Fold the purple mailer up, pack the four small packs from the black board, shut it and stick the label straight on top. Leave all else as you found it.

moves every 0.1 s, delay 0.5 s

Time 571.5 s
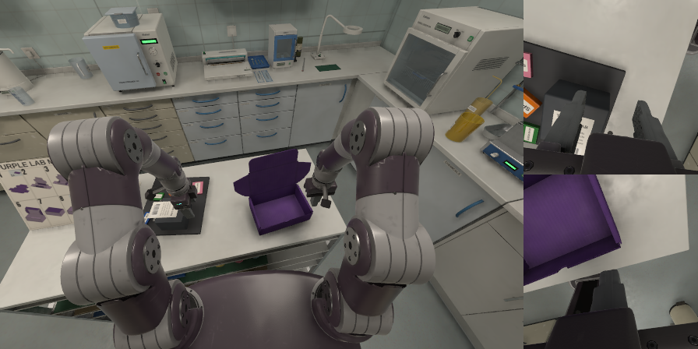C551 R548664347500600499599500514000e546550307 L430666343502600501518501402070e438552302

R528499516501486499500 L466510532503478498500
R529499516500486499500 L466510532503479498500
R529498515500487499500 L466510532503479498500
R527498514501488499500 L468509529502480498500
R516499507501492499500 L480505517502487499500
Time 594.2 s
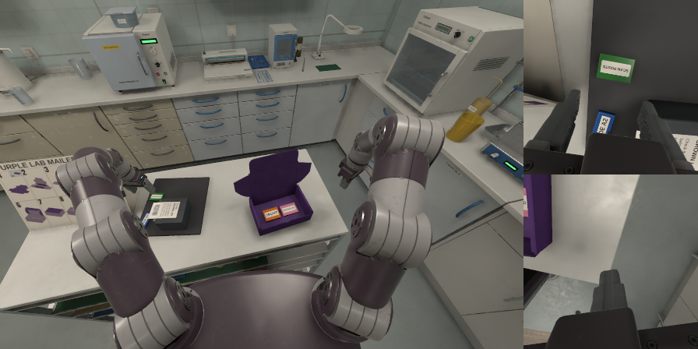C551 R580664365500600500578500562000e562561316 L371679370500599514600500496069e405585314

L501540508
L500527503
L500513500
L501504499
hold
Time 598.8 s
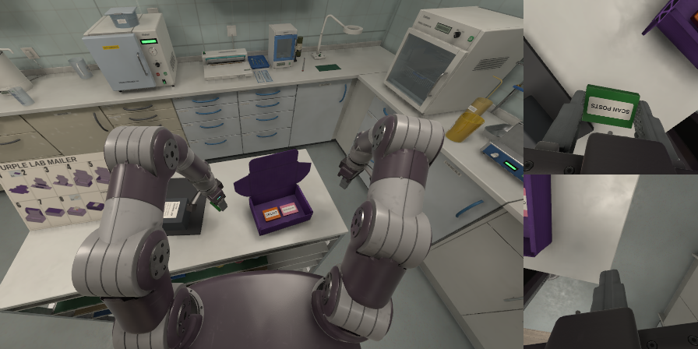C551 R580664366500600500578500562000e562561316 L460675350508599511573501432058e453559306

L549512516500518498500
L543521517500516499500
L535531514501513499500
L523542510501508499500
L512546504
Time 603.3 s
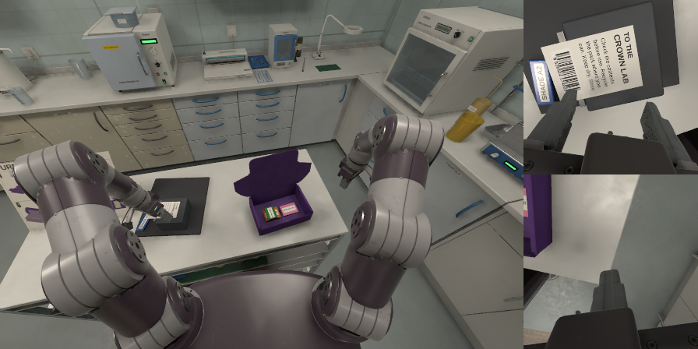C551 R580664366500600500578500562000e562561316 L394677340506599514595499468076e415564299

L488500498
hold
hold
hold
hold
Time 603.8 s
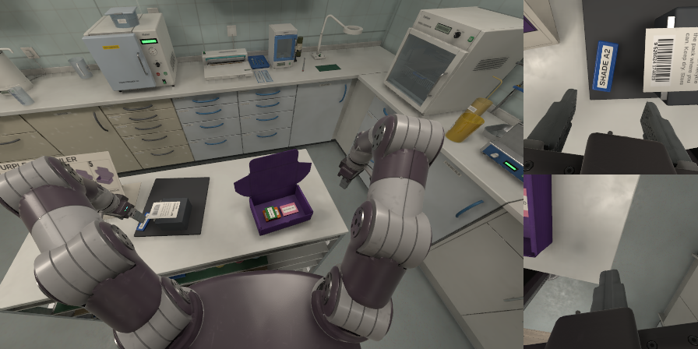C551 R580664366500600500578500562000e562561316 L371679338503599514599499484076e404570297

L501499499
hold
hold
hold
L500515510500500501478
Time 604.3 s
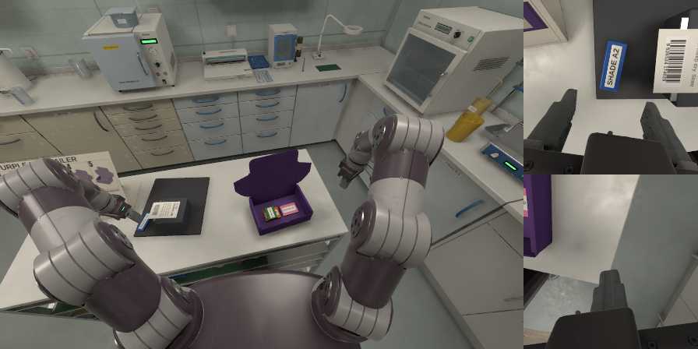C551 R580664366500600500578500562000e562561316 L369679338502599514599500485076e402571297

L500532520
L500543518
L500545511
L500536504
L501521501
L501508500
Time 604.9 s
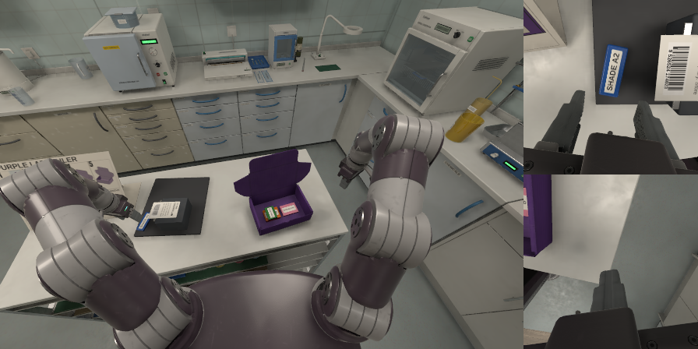C551 R580664366500600500578500562000e562561316 L369684342502599514599500485054e402573299

hold
L501500499500501500500
hold
hold
L500499499500500500460
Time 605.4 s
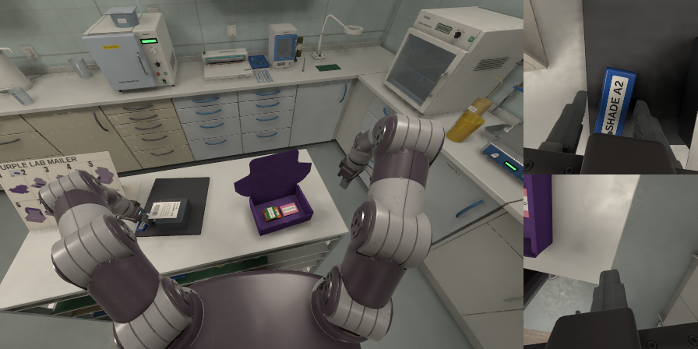C551 R580664365500600500578500562000e562561316 L370702346502599514599500485054e399590306

L500499499500500500460
L500499499500500500466
hold
hold
hold
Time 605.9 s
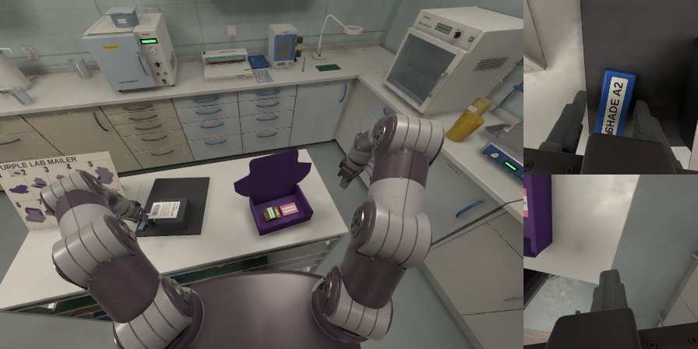C551 R580664366500600500578500562000e562561316 L370702346502599514599500485050e398590306

L500498499
L500495498
L501489497
L501476496
L500466495
L501475495500500500500
L501490497
hold
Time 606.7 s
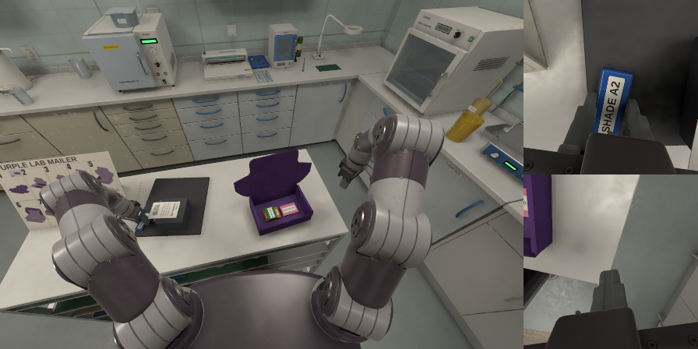C551 R580664366500600500578500562000e562561316 L370701346502599513599500485033e399589306

hold
L505478497
L513460494500502500500
L530465494500506500500
L546481497500510500500
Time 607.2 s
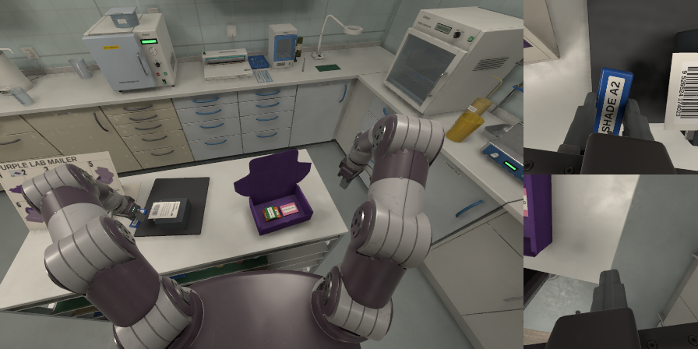C551 R580664366500600500578500562000e562561316 L369691344502599514599500485033e400581303

L554491500499511499500
L555495501499511499500
L555496501500512499500
L555496500500512499500
L556495499500512499500
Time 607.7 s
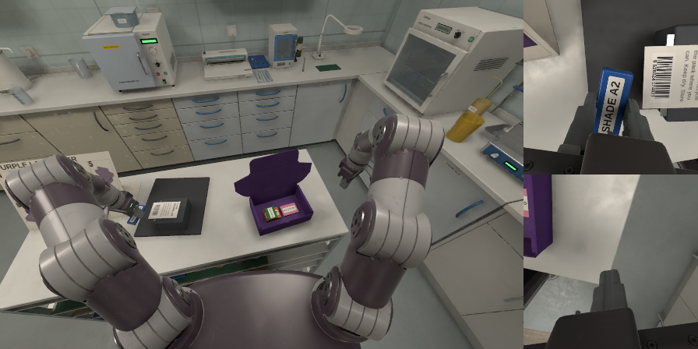C551 R580664366500600500578500562000e562561316 L378679343502599514598501479033e409568300

L556495499500512499500
L555496500500511499500
L555497500500511499500
L556498500500512498500
L555498500500512498500
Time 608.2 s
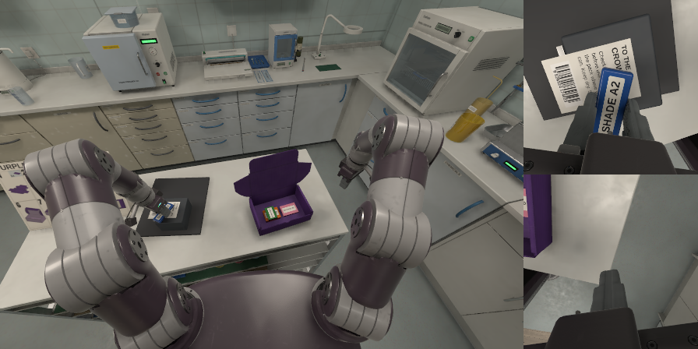C551 R580664366500600500578500562000e562561316 L407677343504599513591501459033e425561301

L555498500500511499500
L555498500500511499500
L555498501500512499500
L555498500500512499500
L555498500500512498500
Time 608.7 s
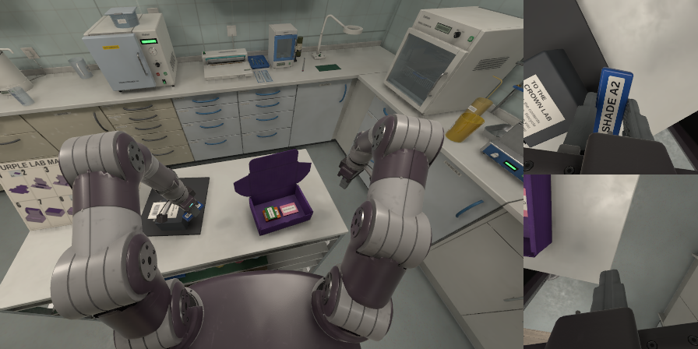C551 R580664366500600500578500562000e562561316 L436675344507599511580501440033e440558302

L555499501500511498500
L555500504500511499500
L554501507500511499500
L552503512500510498500
L551504516500510498500
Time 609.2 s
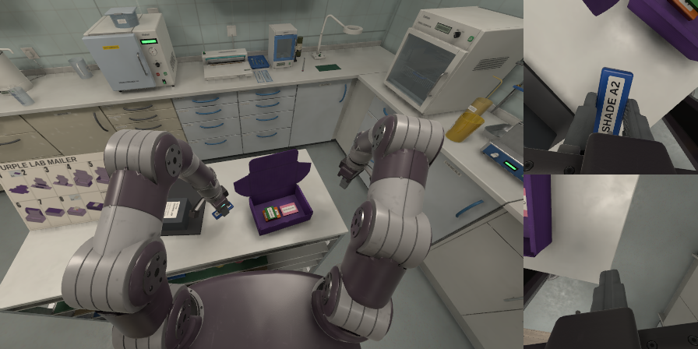C551 R580664366500600500578500562000e562561316 L465675344509599509566501425033e456558303

L550505518501510499500
L550506518501509499500
L550506518501509499500
L549508518501509499500
L543519516501508499500
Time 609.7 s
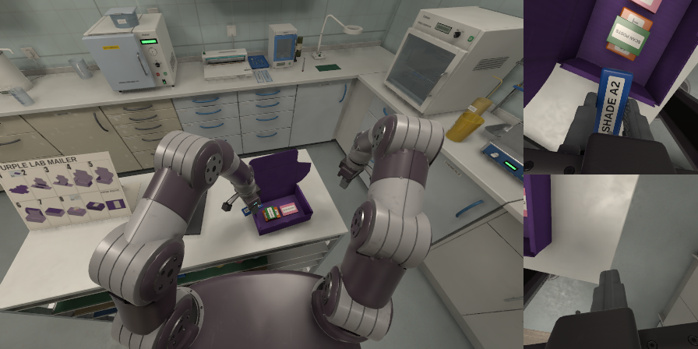C551 R580664366500600500578500562000e562561316 L494676349511599506550500414033e471565307

L534532513501506498500
L522543508501503498500
L511546503
L505535501
L502520500
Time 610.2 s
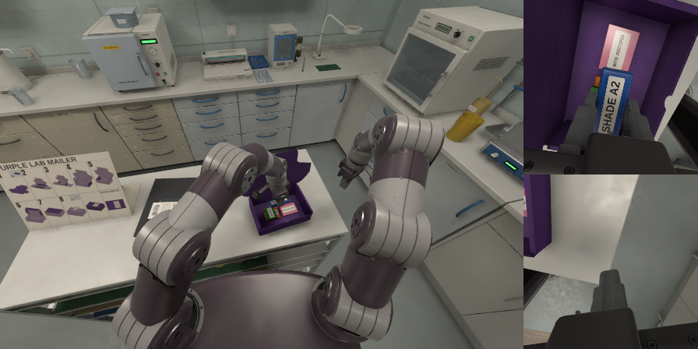C551 R580664366500600500578500562000e561561316 L520681359511599504535500406033e486580313

L500508498
hold
hold
hold
L500501499500500500518
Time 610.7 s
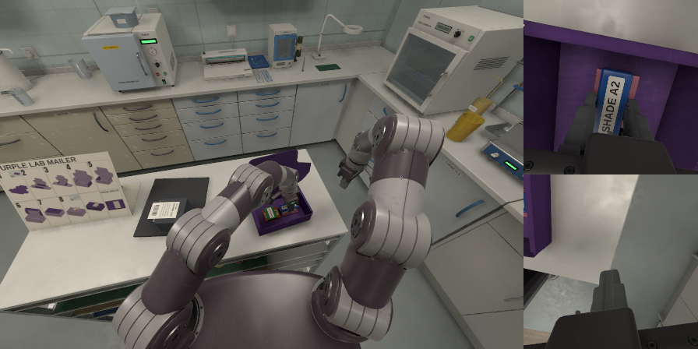C551 R580664365500600500578500562000e561561315 L529701362513599504532500405033e491598317

hold
hold
hold
hold
L499499499
L497487498
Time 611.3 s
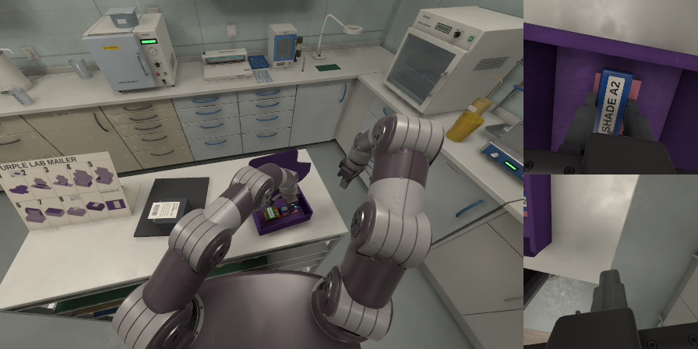C551 R580664366500600500578500562000e561561316 L529702362513599504532500405033e491599317

L495467497
L493453497
L493449497
L488453495
L478460493499500501500
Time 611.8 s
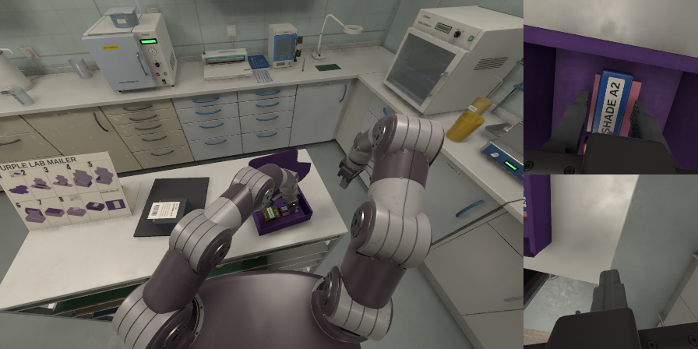C551 R580664365500600500578500562000e561561316 L529703362513599504531500405051e491599317

L467471490499500502500
L457484487499500503500
L451491486498500503500
L449494485
L450495485499500503500
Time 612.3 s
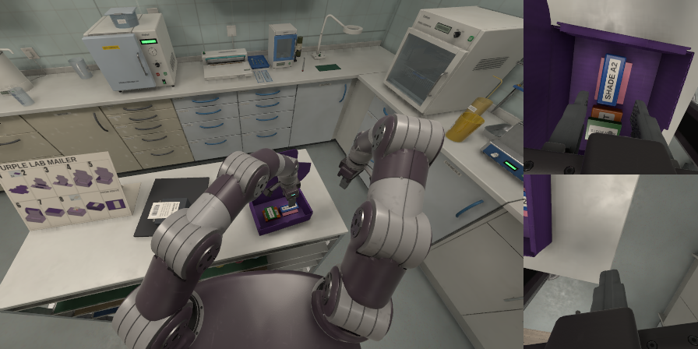C551 R580664366500600500578500562000e561561316 L526681361513599505531501405051e487580313

L449495485499500503500
L449495484499500503500
L449494484499500503500
L449494485499500503500
L449495485499500503500
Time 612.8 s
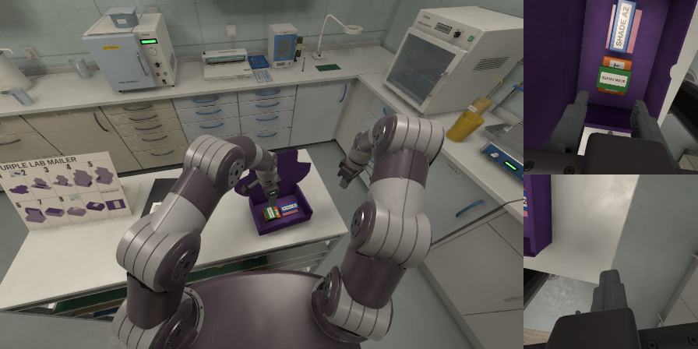C551 R580664366500600500578500562000e562561316 L504672355511599504531500405051e475566308

L449495485498500503500
L449494485498500503500
L449495485499500503500
Re500501501 L449495485499500504500e478491494
L449495484499500504500
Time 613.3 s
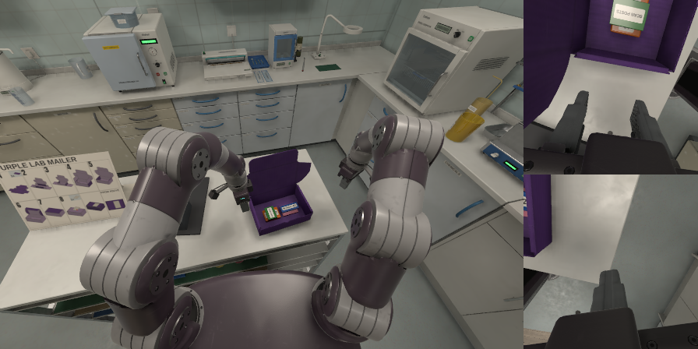C551 R580664366500600500578500562000e562561316 L475669347506600503531501405051e459557302

L450495484499500503500
L461496488499500503500
L480497494
hold
hold
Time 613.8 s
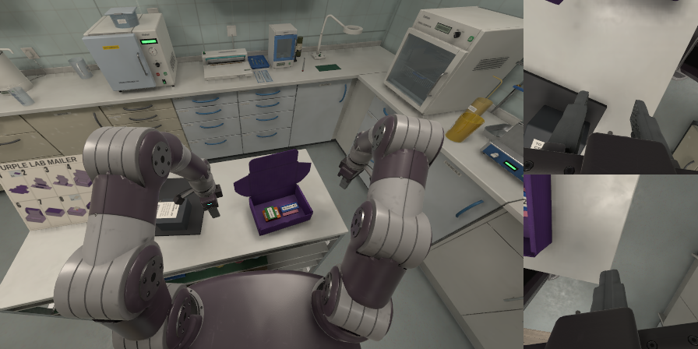C551 R580664366500600500578500562000e562561316 L448667340502600501531500405051e446552298

hold
R500497499 L499498498
R499492499e500494501 L499493498e500494501
R499486498e500487501 L499486499e499486502
R500480498e501481502 L499480499e499480502
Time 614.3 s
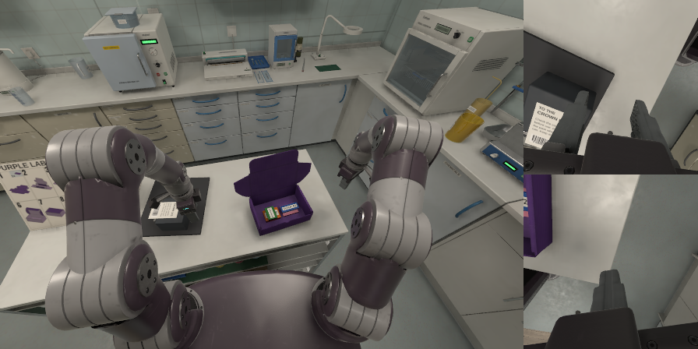C551 R580664366500600500578500562000e562561316 L436666336500600500531500405051e442551296

R500475499e500477501 L500475499e500477500
R500470499e500475499 L500470499e500474498
R499470499e499475499 L500471499e500474498
R499475499e500477501 L499476498e500477500
R499477499e500478501 L499477499e499478501
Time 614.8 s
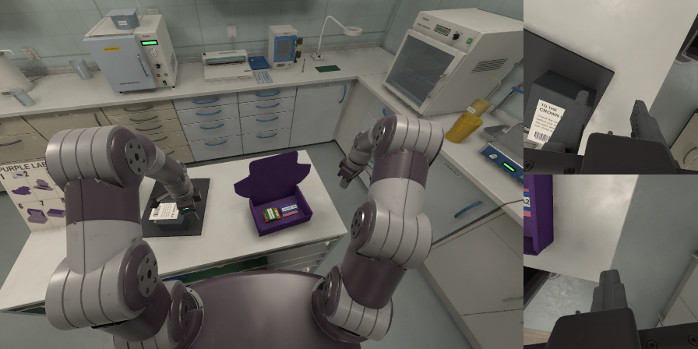C551 R580664366500600500578500562000e562561316 L436666336499600500531500405051e442551296

R500477499e500479501 L499477500e500478501
R500477499e500479501 L500478499e500479501
R500477499e500479501 L500478498e500479501
R499477498e500479501 L500477499e500478500
R499479498e501480502 L499479499e499480502
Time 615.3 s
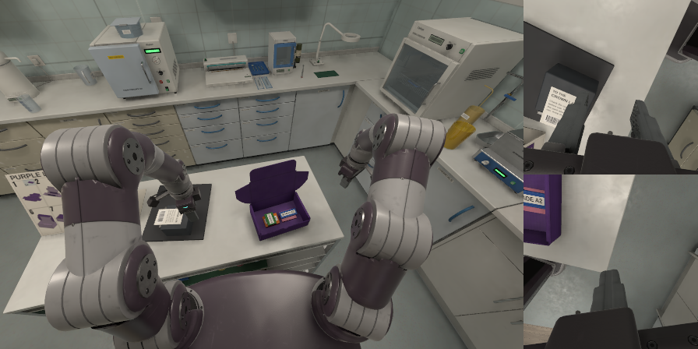C551 R580662366500600500578500562000e562560315 L436664336499600500531500405051e442550295

R500484499e501483504 L499485499e499482505
R500492499e501491503 L500492499e499490505
hold
hold
hold
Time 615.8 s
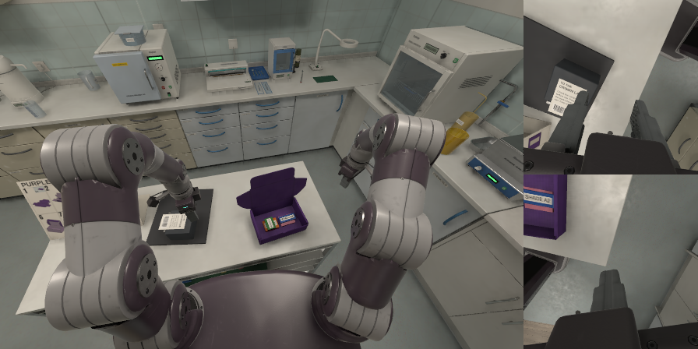C551 R580662366500600500578500562000e562560315 L436664336499600500531500405051e442550295

hold
hold
B499498504
L499499499 B498491516
B497482531
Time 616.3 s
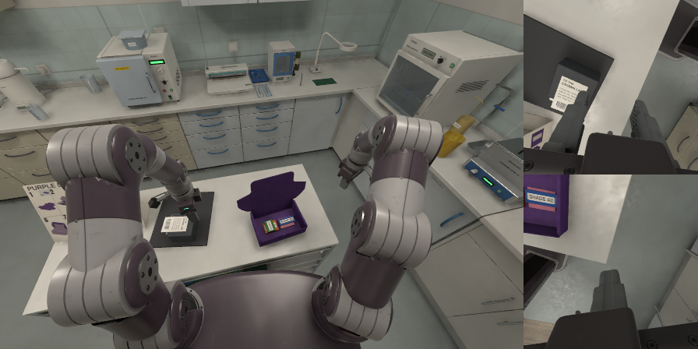C551 R580664366500600500578500562000e562561316 L436665336499600500531500405051e442551296

B495475545
B494468557
B494463565
B493461570
B493461570
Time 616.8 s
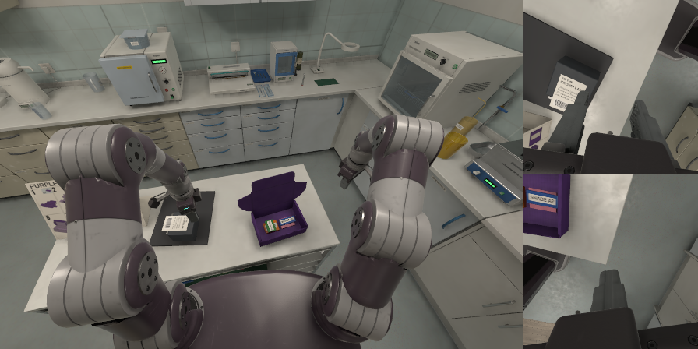C551 R581664366500600500578500562000e563561316 L436666336500600500531500405051e443551296

B494463566
B494467560
B495473549
B496480536
B498489520
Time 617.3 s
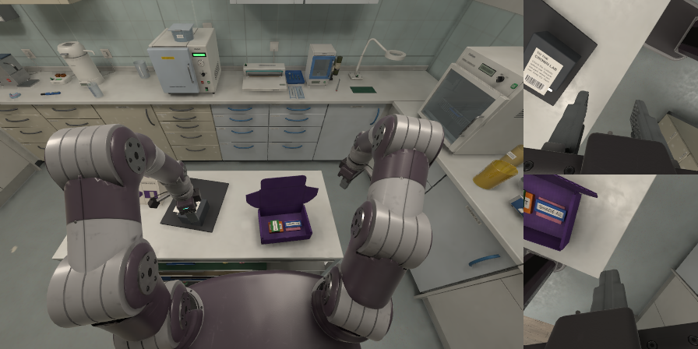C551 R580664366500600500578500562000e562561318 L435665336499600500531500405051e442551295

hold
hold
R497498499
hold
hold
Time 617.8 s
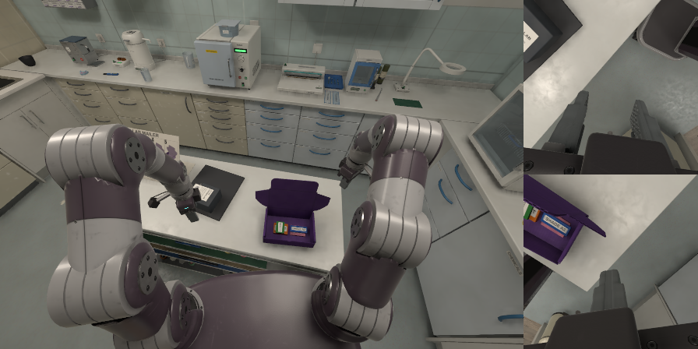C551 R580664366500600500578500562000e561561316 L435665336499600500531500405051e440551296

R499506500501493501540 L519504510501504499493
R496512501502486501540 L535509523501507498500
R495514503502483501535 L540511528501508498500
R494514504502483502500 L540511528501508498500
R494514502502484502500 L541511527501509497500
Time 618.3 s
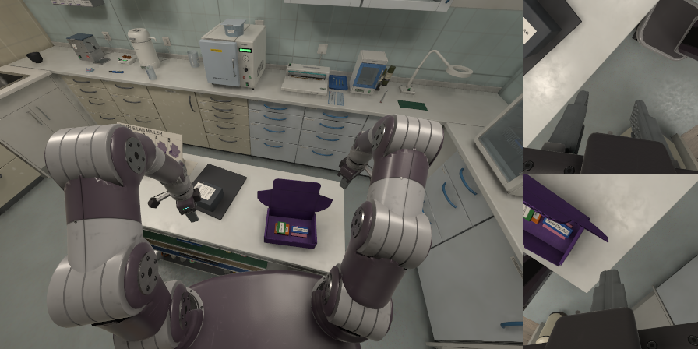C551 R580664366500600500578500562000e563561316 L436665336499600500531500405051e443551296

R494513501502484501500 L541511527501509497500
R494513501502483501500 L541511526502508497500
R494514501502483502500 L541511527502508497500
R494515501502484502500 L541511528502508497500
R494516501502484502500 L540511528502509497500
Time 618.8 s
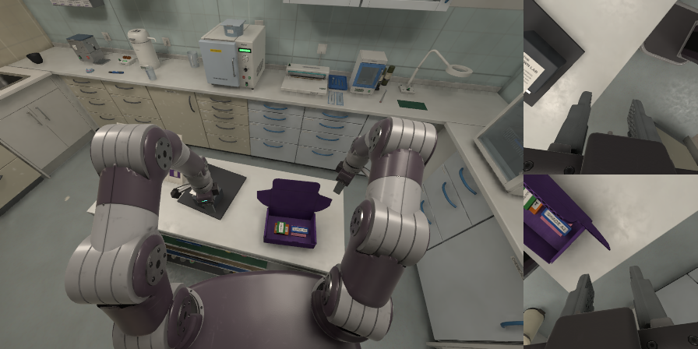C551 R578671367497600503560500580044e562565318 L454671348502600500518500402044e451558306

R494518501502485501500 L540511528502509497500
R495520500502487501500 L540511527501508497500
R496521499502490501500 L539514525501508497500
R497521498501494501500 L536520522502508497500
R498521497 L524532513502505498500
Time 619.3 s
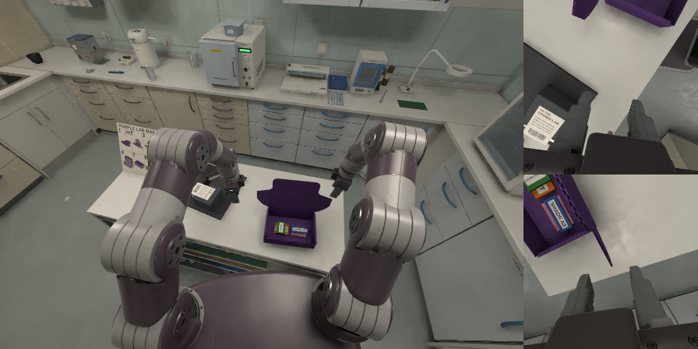C551 R575678368493600504535499594044e563569321 L474676362505600501504501400044e460567315

R498520496 L511539504501502499500
R498512496 L503527499
hold
hold
L499499498501500499500
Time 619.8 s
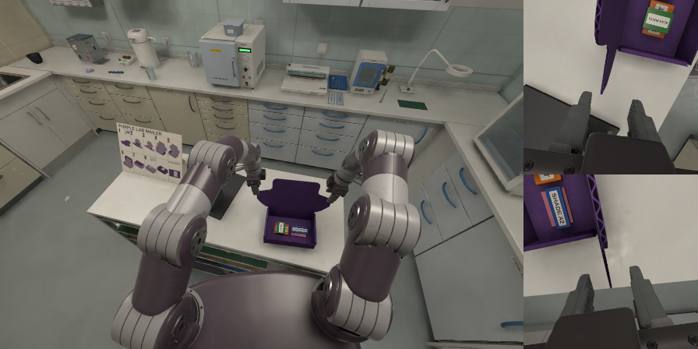C551 R573690369490599505514497599044e564577325 L495685376509600501488502401044e471584323

hold
hold
hold
hold
R498498499 L498499499
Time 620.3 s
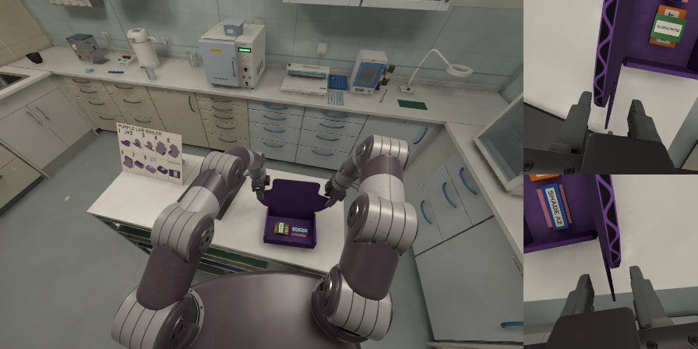C551 R573696368490599505513497599044e565581327 L498696377510599502487503401044e473593325

R498498498 L497499499
R498498498
hold
hold
hold
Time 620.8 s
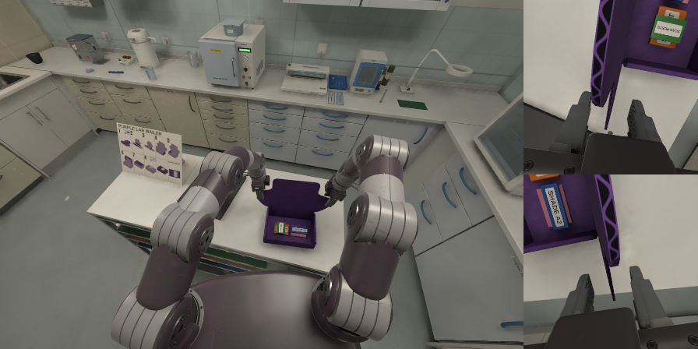C551 R573696368490599505514497599044e565581327 L498696377511599502487504401044e473593325

R499499499500500500464 L499499498500500500464
hold
hold
hold
hold
hold
